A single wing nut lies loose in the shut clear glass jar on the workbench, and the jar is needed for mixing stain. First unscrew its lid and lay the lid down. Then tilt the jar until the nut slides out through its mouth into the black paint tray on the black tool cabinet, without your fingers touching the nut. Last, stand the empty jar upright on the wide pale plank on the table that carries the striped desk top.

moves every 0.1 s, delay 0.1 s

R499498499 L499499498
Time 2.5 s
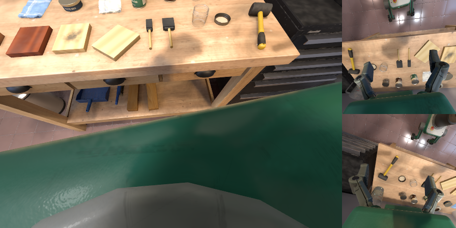C569 R587505334500600500402500479116e543446261 L497511326500600500402500479116e444454259 E488569

E503490
L499498499 E510466
E520432
E529400
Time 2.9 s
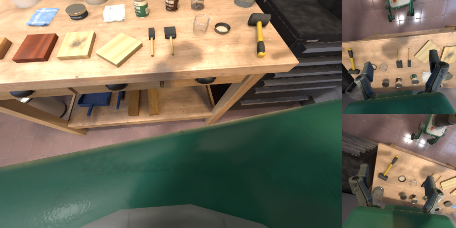C565 R589506331500600500402500481116e544447259 L499512324500600500402500481116e444455259 E489565

E534381
E535379
E530396
E521428
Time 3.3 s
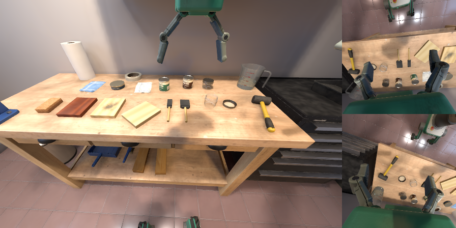C537 R601515312500600500400500495116e547457246 L512522317500600500400500495116e448464260 E497537

hold
hold
hold
hold
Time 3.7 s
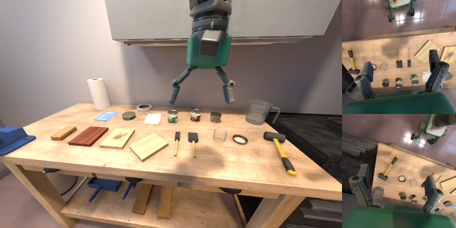C526 R606519305500600500400500501116e548461243 L517526315500600500400500500116e450468262 E500526

hold
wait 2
B501498499
B502492496
B504484491
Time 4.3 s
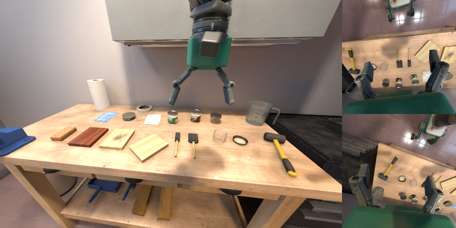C526 R606519305500600500400500501116e548461243 L517526315500600500400500501116e450468262 E500526

B506476486
B507468482
B509460479
B511454475
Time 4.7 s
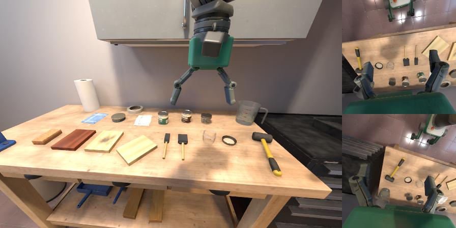C526 R607519305500600500400500501116e548461243 L518526315500600500400500501116e451469261 E500526

B512449471
R502500499 B512444468
B513440466
B514436464
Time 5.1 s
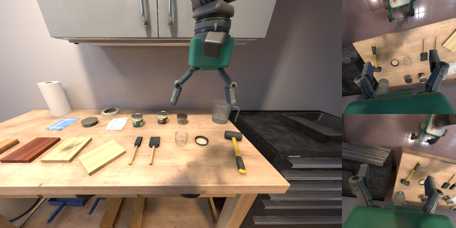C526 R607519305500600500400500501116e546461242 L518526315500600500400500501116e449469261 E500526

B515433463
B515431462
B515431461
B515431461
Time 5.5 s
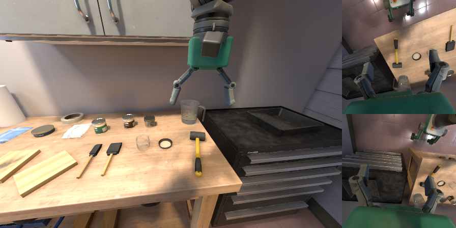C526 R606519305500600500400500501116e545461242 L517526315500600500400500501116e447468260 E500526

B515431461
B515433462
B514436464
B513441467
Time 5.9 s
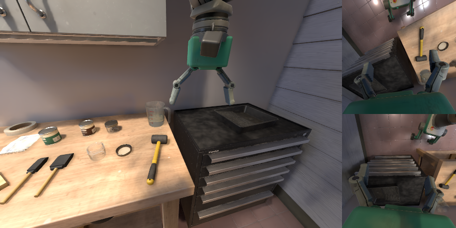C526 R606520305500600500400500501116e544461242 L517526315500600500400500501116e446468260 E500526

B512445469
B511451472
B510457476
B509464480
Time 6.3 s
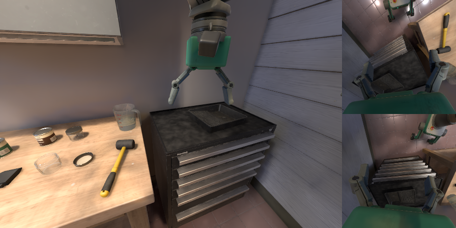C526 R605520305499600500400499501116e543461242 L516526315499600500400499501116e446468261 E500526

B507471483
B505478488
B503486492
B502494496
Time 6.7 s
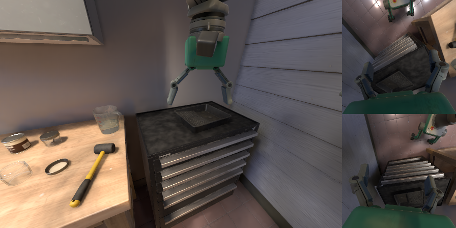C526 R605520305499600500400499501116e544461242 L515526315500600500400500500116e446468261 E500526

hold
hold
hold
hold
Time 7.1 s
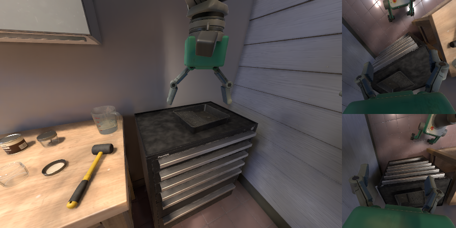C526 R605519305500600500400500501116e546461242 L516526315500600500400500500116e448468262 E500526

hold
hold
hold
hold
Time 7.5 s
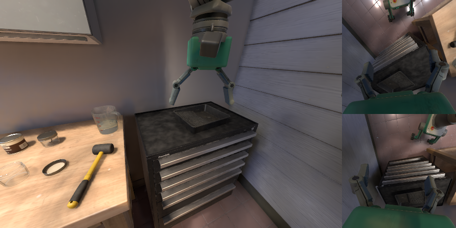C526 R606519305500600500400500501116e547461242 L517526315500600500400500501116e450468262 E500526

hold
L491501501500502500500e491501508
L481505503500505500500e479502513
L468510507500509500500e470500514
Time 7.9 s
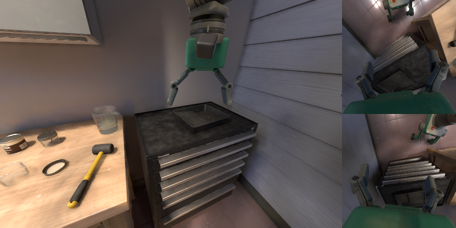C526 R606520305500600500400500501116e547461243 L515527316500600500400500503116e448468263 E500526

R498498499 L457513511500512500500e464500511
L448515513500514499500e457500511
L442518514500516500500e453503511
L440519515500517500500e453506511
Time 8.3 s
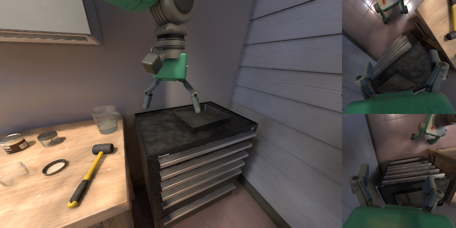C526 R606519305500600500400500501116e547461242 L496533321500600500402500521116e432468268 E500526

L440520515500517500500e453510510
L440519515500517501500e454512509
L440519515500517501500e454515508
L441519515501517500500
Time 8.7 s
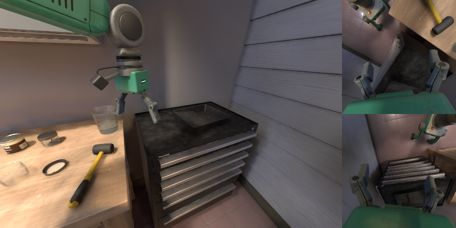C526 R606519305500600500400500501116e548461242 L471542328500600500411500546116e411471271 E500526

L441519515500517500500
L440518515500517501500
L440518515500517501500
L440516515501517500500
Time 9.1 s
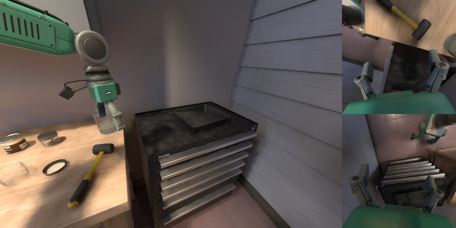C526 R606519305500600500400500501116e548461242 L445551335500600500426501567116e392479273 E500526

L440514516501517500500
L439512516500517501500
L439510516500517501500
L439509516501517501500
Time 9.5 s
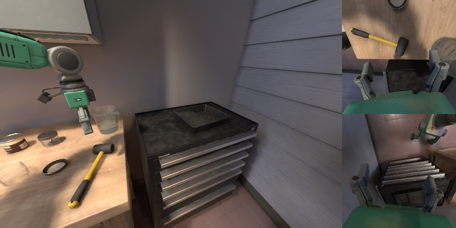C526 R606519305500600500400500501116e549461242 L419558343501600499445501584116e377488271 E500526

L440508516501517501500e476524499
L440508516500517501500e479525501
L440508516500517501500
L440508516501517501500
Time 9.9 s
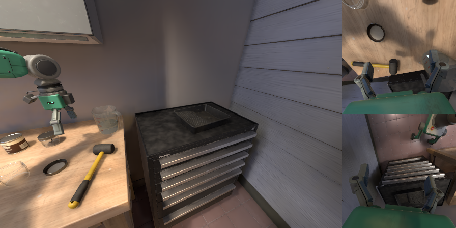C526 R606519305500600500400500501116e549461242 L392563350501600499468501595116e366499270 E500526

L440507516501517501500
L442507516501517501500
L446507515501516501500e498520513
L457505512501513501500e500518514
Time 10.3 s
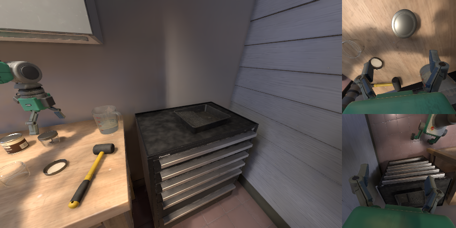C526 R606519304500600500400500501116e549461242 L366567357501600500493500600116e362507272 E500526

L469502509501509501500
L482499506501506501500
L492498503
L498497501
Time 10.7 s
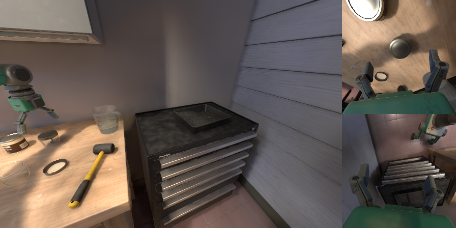C526 R607519304500600500400500501116e549461242 L354569361501600500506500600116e362512276 E500526

L501498500500500500500
L501498499
hold
hold
hold
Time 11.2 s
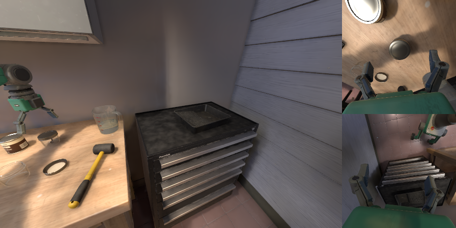C526 R607519304500600500400500501116e549461242 L353569361501600500506500600116e362512276 E500526

L502497499
L503496498
hold
L502497498
hold
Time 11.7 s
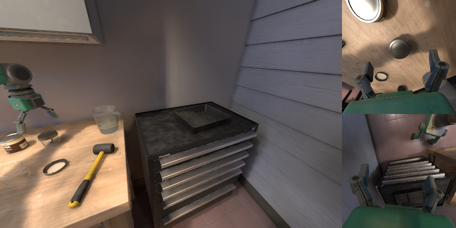C526 R607519304500600500400500501116e549461242 L354568361500600500506500600116e362512276 E500526

hold
L501506499500501500484
L501516499
L501524499500500501500
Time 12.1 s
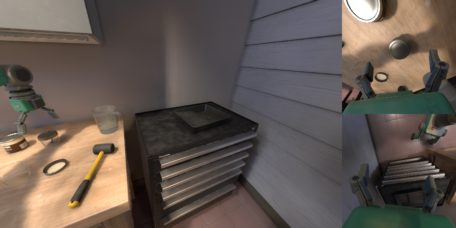C526 R607519304500600500400500501116e549461242 L354571361501600500507500600116e362512276 E500526

L502526499
L502521499
L501513498
L501505499
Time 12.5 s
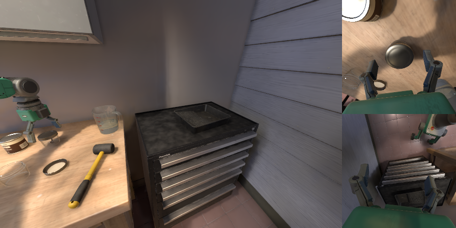C526 R607519304500600500400500501116e549461242 L354581361500600500507500600100e361516277 E500526

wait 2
L501497498500500500460
L501498498500500500460
L501498499500500500460
L501498499
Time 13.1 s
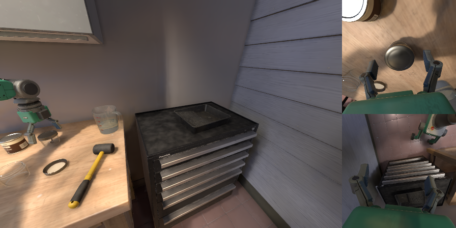C526 R607519304500600500400500501116e549461242 L354582361500600500507500600100e361516277 E500526

L501498499500500500460
L501498498500500500460
L501498498500500500490
L501498499500500500490
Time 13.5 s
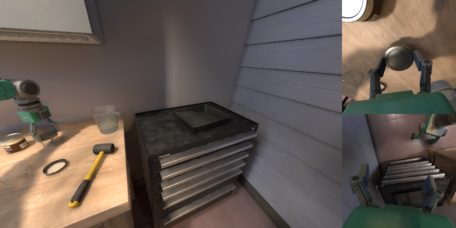C526 R607519304500600500400500501116e549461242 L354582361500600500507500600065e361516277 E500526

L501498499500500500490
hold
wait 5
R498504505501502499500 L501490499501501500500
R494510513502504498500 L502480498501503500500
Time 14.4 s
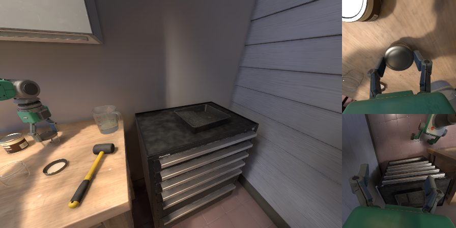C526 R607519304500600500400500501116e549461242 L354582361500600500507500600065e361516277 E500526

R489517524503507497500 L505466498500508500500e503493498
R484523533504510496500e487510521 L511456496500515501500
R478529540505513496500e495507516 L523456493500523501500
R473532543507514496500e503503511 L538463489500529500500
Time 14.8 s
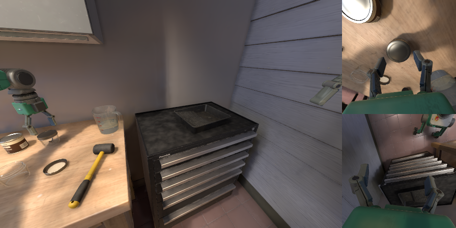C526 R602526315505600503401504511116e545464248 L356570360500600501519500598066e361512275 E500526

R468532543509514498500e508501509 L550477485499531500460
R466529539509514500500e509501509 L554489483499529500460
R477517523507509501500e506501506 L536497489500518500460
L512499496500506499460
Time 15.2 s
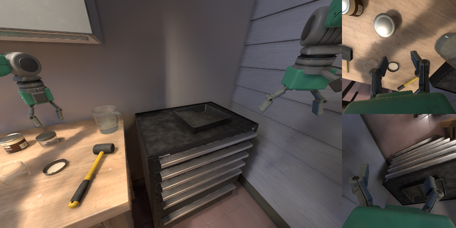C526 R588540333510599512405506532116e547464253 L375560355499600500559500581055e361506271 E500526

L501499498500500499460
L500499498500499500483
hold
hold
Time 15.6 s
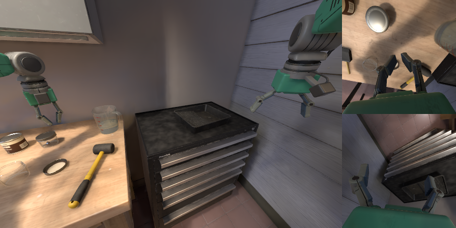C526 R586542335510598515406504535116e548464252 L378560354499600501563500578006e361506270 E500526

L495500500500498500540
L488502501500495500540
L479506504500490500540
L471509506500487500540
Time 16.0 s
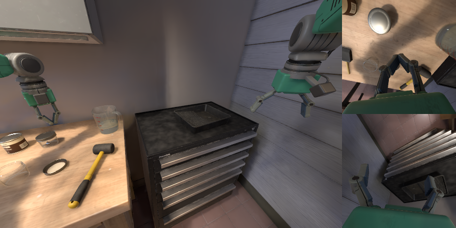C526 R586542335510598515406504535116e548464252 L375561355499600500560500580000e361507270 E500526

L466511507500485500540
L465511507500485500540
L471508506500488500540
L479506504500491500540
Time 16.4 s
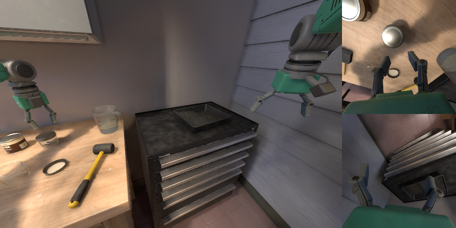C526 R586542335510598515406504534116e548464252 L361566358500600500542500591047e361510273 E500526

L488502502501494501540
L494500500501497501531
L498498499
hold
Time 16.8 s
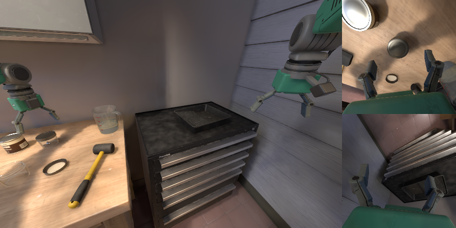C526 R586542335510598515406504534116e548464252 L355568360500600500533500594112e361512274 E500526

hold
hold
L501506498500499500484
L500515498
L500524498e496514504
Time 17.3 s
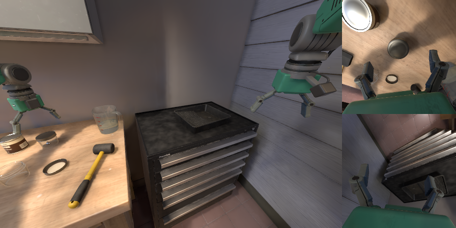C526 R586542335510598515406504535116e548464252 L354569360500600500532500595116e361512274 E500526

L500526498
L500521498
L500513499
L501505498
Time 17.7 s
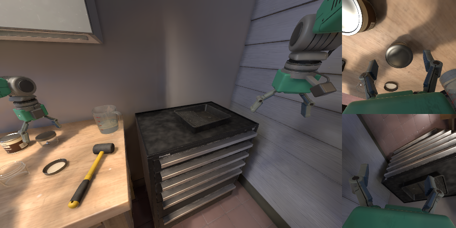C526 R586541335510598515406504534116e548464252 L354580359500600500532500595100e359516274 E500526

hold
hold
L501498499500500500460
L501498499500500500460
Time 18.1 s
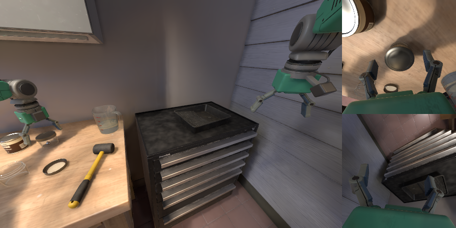C526 R586541335510598515406504534116e548464252 L354582359500600500532500595100e359517274 E500526

L501498499500500500460
hold
L501498499500500500460
L501498499500500501460
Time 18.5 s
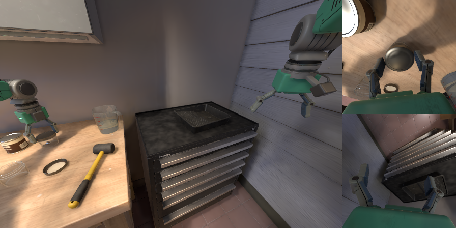C526 R586541335510598515406504534116e548464252 L354582359500600500532500595065e359517275 E500526

L501498499500500501490
L501498499500500500490
L501498498500500500490
hold
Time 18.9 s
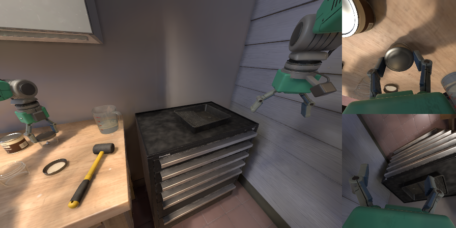C526 R586541335510598515406504534116e548464252 L354582359500600500532500595064e359517275 E500526

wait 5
L501498499
hold
hold
R495503503501502501500e502500503 L501490499500501500500
R487508508503504502500e505500504 L502480499501503500500
R476514515505507503500e506500506 L505465499501509500500
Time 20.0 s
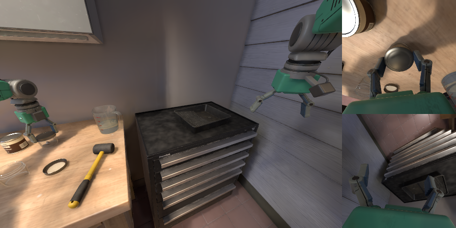C526 R585542335509598515407503536116e548464252 L353581359500600499533501595064e359517275 E500526

R467518520507510504500e507501509 L510456496500515500500
R457522524509512506500e505503511 L524455493500523500500
R450524524510514508500e503505513 L538463489500530500500
R444522520510515511500e501505513 L550476486500532500500
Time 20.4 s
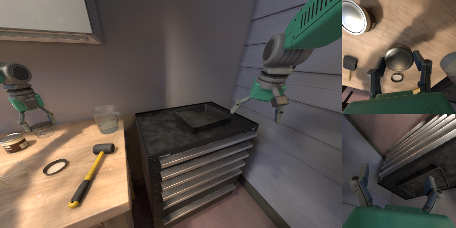C526 R571550344506597523412494548116e551464255 L358566358500600501552499585064e360511272 E500526

R441519516509515514500e499506512 L558489484500531500500
R439517511508515516500e495506510 L562496483499531500500
R437516507508515517500e496506509 L564497483499531500500
R436513502507515519500 L564497483500531499500
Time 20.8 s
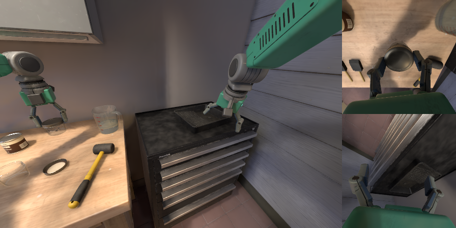C526 R546559352496594535428473564116e550466259 L381560352499600501586500552064e361506269 E500526

R436511498506515521500 L564497482500531499500e510495509
R436508495504515523500 L563496482499530499500e513495512
R436507491502516524500 L563497483499530500500e516494515
R437505488501516526500 L561497485500530499500
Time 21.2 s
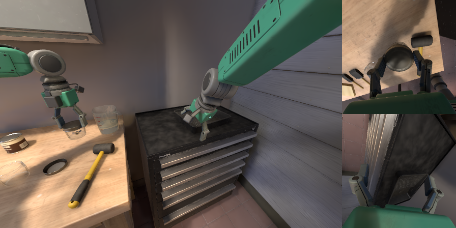C526 R518565352478586545456450575116e547468260 L408559345499600500600501508064e365503272 E500526

R437503485500516527500 L557497485500528499500
R438500482498516529500 L546498487500522499500
R439499479496515530500 L534498491500516499500
R443497477494515530500 L522498494499510499500
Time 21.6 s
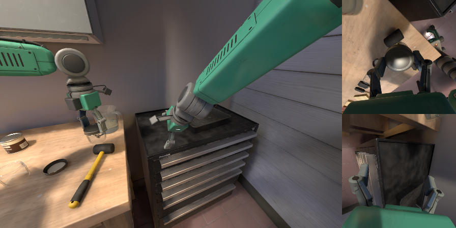C526 R490567347459574553497441581116e550470266 L431559339499600501595501469064e373499278 E500526

R447495476493515531500e534535553 L513498496499505500500
R452492476492514531500e529544554 L505498498500502500500
R456491476491513531500e520550551
R462490477490512530500
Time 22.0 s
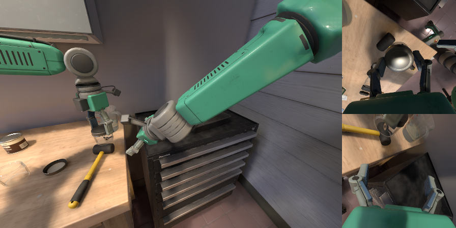C526 R467566337442558557539458582116e563483285 L437558337500600500591500459064e375498279 E500526

R468489478490511528500
R476490482492509523500
R483492486494506518500
R489495490496504512500
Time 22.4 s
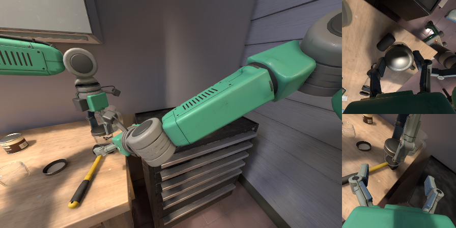C526 R453562329432541561563489577116e565501299 L437559337500600500591500459064e375498279 E500526

R495497494498502506500
hold
hold
R501499499
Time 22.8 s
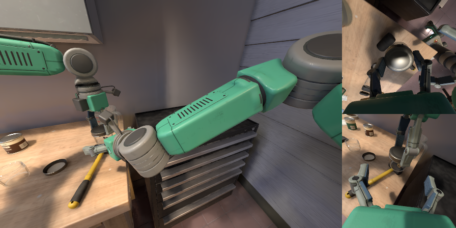C526 R449561326431536562567500575116e564506302 L437559337500600500591500459064e375498279 E500526

hold
hold
hold
R502497498
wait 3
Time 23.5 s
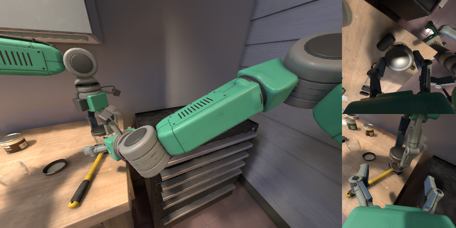C526 R449561326430536562567500575116e564506302 L437559337500600500591500459064e375498279 E500526

R496501503500500501484
R491504508
R484508514
R478511518
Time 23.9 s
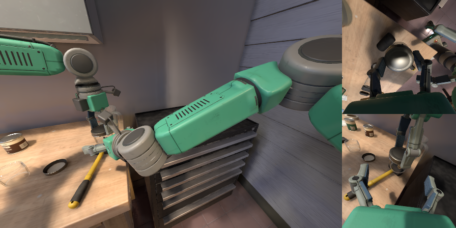C526 R447562328430536562567500575116e562508303 L437559337500600500591500459064e375498279 E500526

R478510517
R482508514
R488505510
R493503506 L502498498
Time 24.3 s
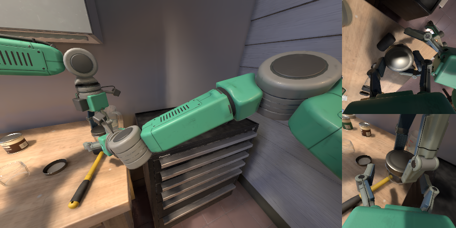C526 R438567336430536562567500575100e554514304 L437559337500600500591500459064e376498279 E500526

R497500502
R500499500
hold
R502498499500500500460
